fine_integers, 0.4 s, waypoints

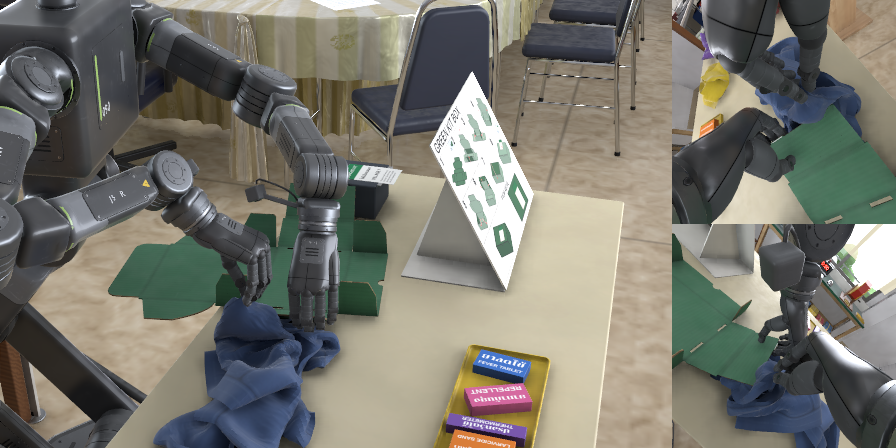R 351 -252 128, 7 0 -100, 100 7 7, 0, tips 18 40 125, 23 54 127, 3 48 125, -12 47 122, -28 49 109. L 430 -216 67, 0 18 -98, 2 98 18, 19, tips 15 -31 123, 21 -64 125, 4 -65 125, -12 -65 122, -28 -67 110. Base. Camera 625 -1453 869, -10 88 -46, 99 12 0
35053,-25213,12794,21133,22584,754,0,1759,4036,12491,2294,5424,12682,348,4806,12545,-1247,4689,12188,-2779,4931,10938,43049,-21647,6708,-262,-31226,-2882,1874,1530,-3060,12332,2108,-6373,12505,408,-6494,12475,-1231,-6503,12158,-2805,-6699,10962,0,0,0

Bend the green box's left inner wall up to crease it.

35182,-24594,12394,21120,22571,778,0,2164,8234,9937,1765,2513,11235,494,3660,11877,-1246,4758,12184,-2780,4927,10939,43085,-20233,7308,-250,-31218,-2869,1127,1516,-3307,12427,2107,-5808,12538,410,-5875,12493,-1230,-5803,12158,-2758,-6024,10962,3,-34,3
